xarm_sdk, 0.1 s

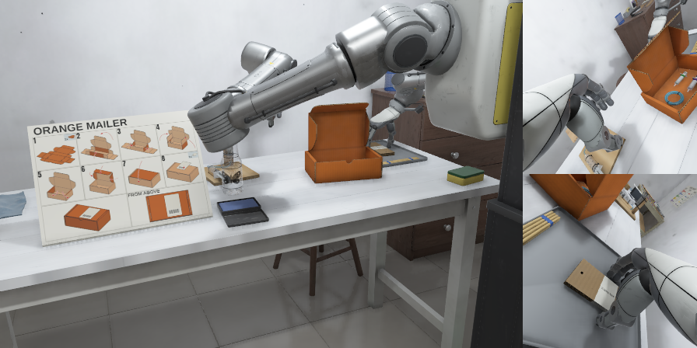R 765 -194 771, 14 -1 -99, 12 99 0, 74, tips 11 6 134, 25 96 135, 7 96 135, -12 96 132. L 604 290 962, 12 -7 -99, -84 52 -14, 59, tips 12 -13 134, 25 -88 135, 7 -88 135, -12 -89 131. Base. Camera -699 803 1263, 89 -32 -32, -35 -94 -3
right.set_servo_cartesian([765.2, -193.7, 770.6, 179.8, 7.8, 173.1])
right.set_gripper_position(603)
right.move_thumb(11.3, 6.2, 134.1)
right.move_index(25.0, 95.9, 135.4)
right.move_middle(6.9, 96.0, 135.3)
right.move_ring(-11.8, 96.3, 131.5)
left.set_servo_cartesian([603.5, 290.0, 962.4, -172.2, 0.0, -121.5])
left.set_gripper_position(480)
left.move_thumb(12.5, -13.2, 133.8)
left.move_index(24.7, -88.0, 135.1)
left.move_middle(6.7, -88.0, 135.1)
left.move_ring(-11.5, -89.0, 131.2)
base.move(0.0, 0.0, 0.0)

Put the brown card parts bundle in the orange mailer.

right.set_servo_cartesian([765.1, -193.7, 769.3, 180.0, 7.8, 173.1])
right.set_gripper_position(532)
right.move_thumb(12.3, 11.2, 134.0)
right.move_index(25.0, 90.9, 135.4)
right.move_middle(6.9, 91.0, 135.3)
right.move_ring(-11.8, 91.3, 131.5)
left.set_servo_cartesian([603.9, 290.0, 962.3, -172.2, 0.0, -121.5])
left.set_gripper_position(477)
left.move_thumb(12.1, -13.2, 133.8)
left.move_index(24.6, -87.8, 135.4)
left.move_middle(5.9, -87.9, 135.1)
left.move_ring(-11.5, -88.9, 131.2)
base.move(0.2, -0.2, 0.0)
